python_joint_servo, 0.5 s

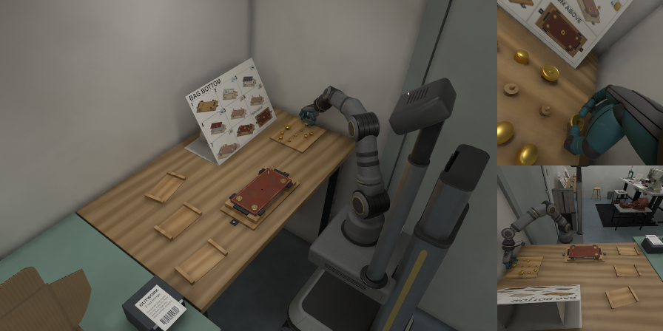R joints 29 22 -15 86 32 43 -45, 497 -295 25, 0 -1 -100, 97 -24 0, 8, tips 15 24 91, 15 52 91, 6 37 55. Torso joints 342. Base. Camera -179 1008 1006, 46 -60 -65, -79 -62 1
arm.servo_j([0.501, 0.386, -0.257, 1.500, 0.562, 0.743, -0.792])
arm.gripper.move(0.008)
arm.move_thumb(0.015, 0.024, 0.091)
arm.move_index(0.015, 0.052, 0.091)
arm.move_middle(0.006, 0.037, 0.055)
torso.move(0.342)
base.move(0.000, 0.000, 0.000)

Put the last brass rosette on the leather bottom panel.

arm.servo_j([0.366, 0.125, -0.220, 1.735, 0.448, 0.742, -0.713])
arm.gripper.move(0.000)
arm.move_thumb(0.015, 0.026, 0.089)
arm.move_index(0.015, 0.049, 0.090)
